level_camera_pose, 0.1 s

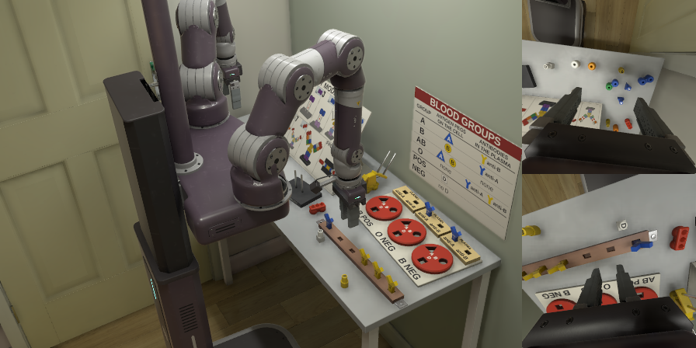R 151 1081 1272, 3 100 2, -38 0 93, 28. L -179 965 1779, 0 100 0, -40 0 91, 94. Base. Camera 1164, -5 58 81, 100 8 0
R538770568503600502462500593028 L455741695500600500460500591094 B500500500

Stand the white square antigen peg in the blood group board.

R525771571501600501462500593028
